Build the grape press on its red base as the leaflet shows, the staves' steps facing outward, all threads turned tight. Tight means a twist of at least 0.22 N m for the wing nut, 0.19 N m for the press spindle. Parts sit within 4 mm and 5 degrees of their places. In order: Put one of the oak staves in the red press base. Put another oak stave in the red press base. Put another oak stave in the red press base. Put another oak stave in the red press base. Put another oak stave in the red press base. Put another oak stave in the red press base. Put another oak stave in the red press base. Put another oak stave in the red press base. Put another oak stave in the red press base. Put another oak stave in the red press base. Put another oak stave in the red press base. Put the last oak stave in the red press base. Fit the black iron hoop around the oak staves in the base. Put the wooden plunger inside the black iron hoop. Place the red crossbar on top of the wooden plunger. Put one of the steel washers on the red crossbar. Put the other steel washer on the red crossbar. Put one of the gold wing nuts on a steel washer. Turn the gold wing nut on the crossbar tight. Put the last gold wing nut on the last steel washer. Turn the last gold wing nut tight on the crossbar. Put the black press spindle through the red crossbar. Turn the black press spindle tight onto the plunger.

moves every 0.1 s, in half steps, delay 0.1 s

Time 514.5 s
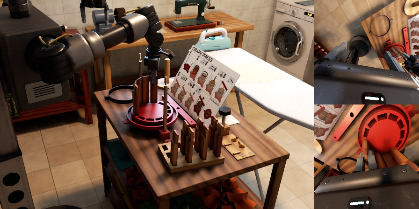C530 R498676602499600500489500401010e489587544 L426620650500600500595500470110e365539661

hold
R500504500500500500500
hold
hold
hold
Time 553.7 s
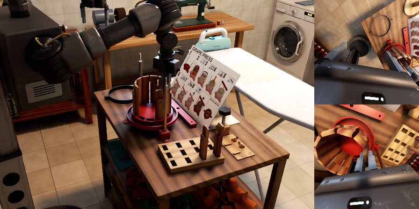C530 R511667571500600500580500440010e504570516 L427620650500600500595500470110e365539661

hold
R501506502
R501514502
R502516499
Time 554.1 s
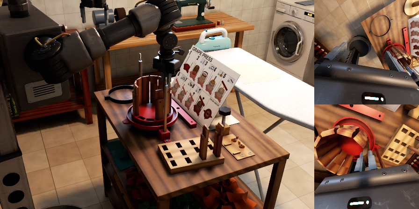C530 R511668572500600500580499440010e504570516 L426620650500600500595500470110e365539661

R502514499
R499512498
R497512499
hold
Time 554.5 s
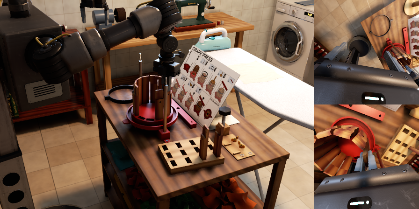C530 R511671571500600500580499440010e504572517 L426620650500600500595500470110e365539661

hold
hold
R500508500
R500518500
R500524500
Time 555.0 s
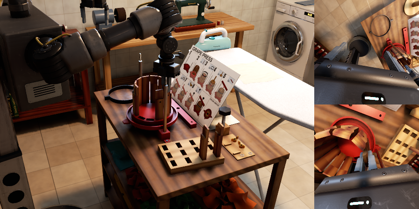C530 R511672572500600500580499440010e505573517 L426620650500600500595500470110e365539661

R500522500
R500514500
R500504500500498500516
hold
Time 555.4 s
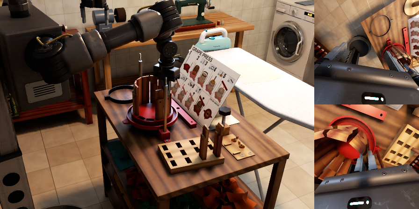C530 R511676572500600500580499440010e505576518 L426620650500600500595500470110e365539661

hold
hold
R500496500
R500468500
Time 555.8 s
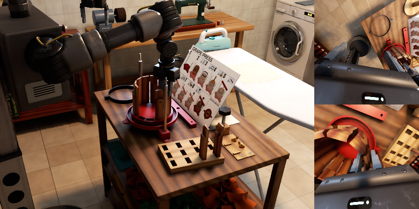C530 R511676572500600500581499441026e505576518 L426620650500600500595500470110e365539661

R501440496502506499500
R514430477502526499500
R526444450500550500500e510464444
R543472423501574502500
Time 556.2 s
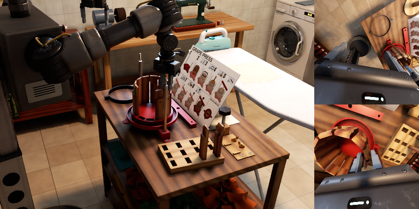C530 R512667570501600500576500435026e505570514 L426620650500600500595500470110e366539661

R556500405501592502500
R561514396500602500500
R561516394498606501500
R557514396498606501500e519522410
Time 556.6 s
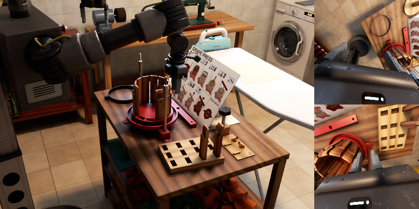C530 R522664553500600500526500404026e511571497 L426620650500600500595500470110e365539661

R556514398500604500500e514520412
R556514398500604500500
R558514398500604500500
R559514397499602498500
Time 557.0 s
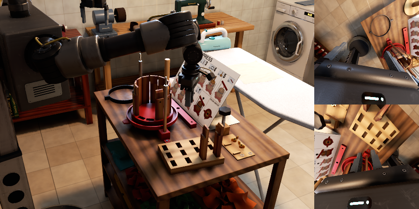C530 R534667532500600500454500411026e514576478 L426620650500600500595500470110e365539661

R557516402499598498500
R544526421500580500500
R531534446498556501500
R514524472498528501500
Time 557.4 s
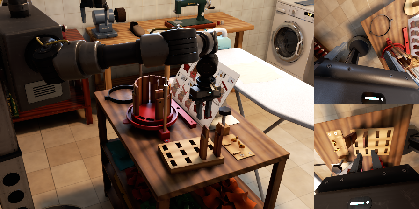C530 R545671512500600500409500459026e514582464 L426620650500600500595500470110e365539661

R504510492500510500500
R500500500
hold
hold
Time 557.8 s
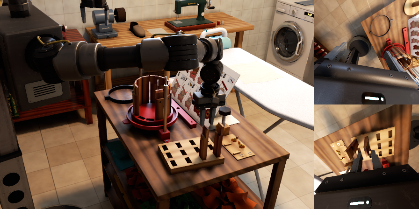C530 R547674509500600500404500472026e514585462 L426620650500600500595500470110e365539661

R500524500e502506506
R500548500
R499562498
R500556500499500498474
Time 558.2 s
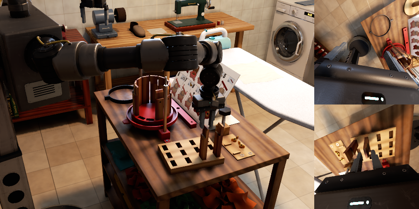C530 R547679509500600500404500471026e515586463 L426620650500600500595500470110e365539661

R500534500
R500512500
hold
hold
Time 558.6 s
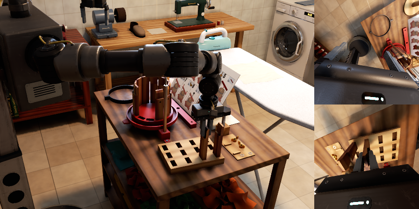C530 R547686509500600500404500471011e515591464 L427620650500600500595500470110e365539661

hold
R500494500
R500470500
R498440501
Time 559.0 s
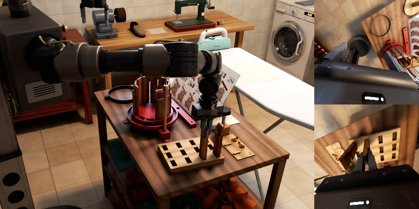C530 R547686509500600500404500471010e515591463 L427620650500600500595500470110e365539661

R493418504
R484412509500496500500
R463418522498490501500e490446501
R441434538498484501500e487436512
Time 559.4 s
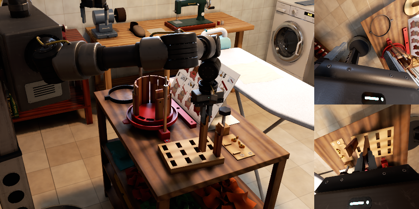C530 R545670510501600500405501470010e514583461 L426620650500600500595500470110e366539661

R418460553499480503500e490446522
R402480563501476502500
R394494570501474502500
R393498574500472500500
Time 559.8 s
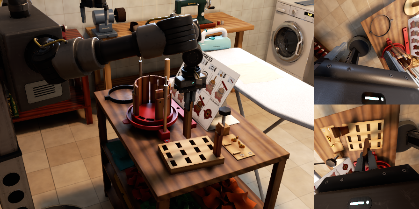C530 R528662521501600499410500456010e512573465 L426620650500600500595500470110e365539661

R397500577499472503500
R402502582499474503500e498486587
R409502590501474502500
R413500597500472500500
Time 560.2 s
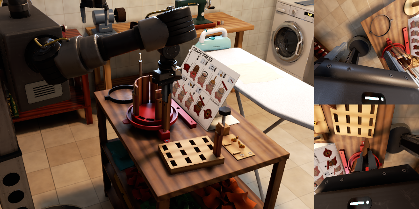C530 R508662537501600499420500440010e512571479 L426620650500600500595500470110e366539661

R418500600500472500500
R425500600500474500500
R428502597501474502500e470496608
R436504588501476502500e466498597
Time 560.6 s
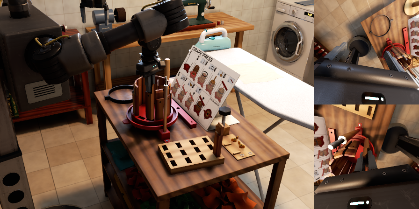C530 R492662557501600499433500426010e509570501 L426620650500600500595500470110e365539661

R456518558502484499500e477510566
R478530528e493522536
R494524506
R502510499
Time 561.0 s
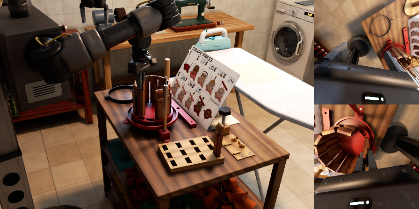C530 R483666567501600499440500420010e504572516 L426620650500600500595500470110e365539661

hold
hold
hold
R497506499
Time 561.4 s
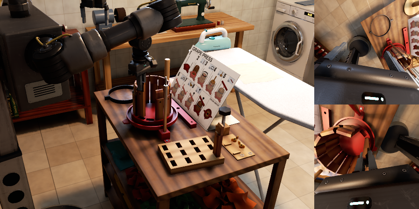C530 R484667567501600499440500420010e505573517 L426620650500600500595500470110e366539661

R499514498
R501516497
R502514499
R500512500
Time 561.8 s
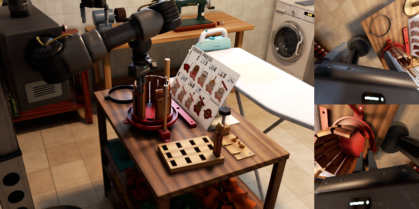C530 R484670567501600499440500420010e505574517 L426620650500600500595500470110e365539661

R498512501
hold
hold
R500500500
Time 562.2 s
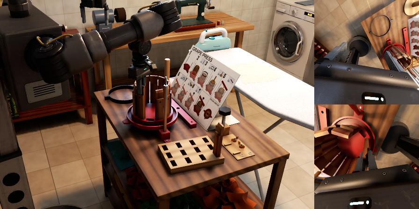C530 R484672567501600499440500420010e505576518 L426620650500600500595500470110e365539661

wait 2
R500508500
R499518498
R499524498
R500522500
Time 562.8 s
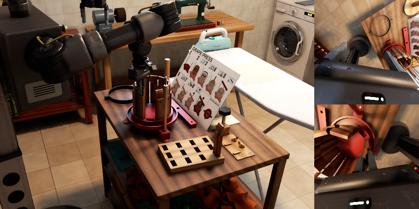C530 R484673567501600499440500420010e506577518 L426620650500600500595500470110e366539661

R500514500
R500504500500500500516
hold
hold
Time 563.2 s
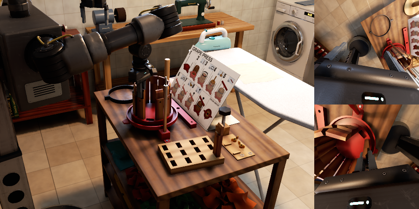C530 R484676567501600499440500420010e506579518 L426620650500600500595500470110e366539661

R500504500
R500496500
R497468499
R501440496
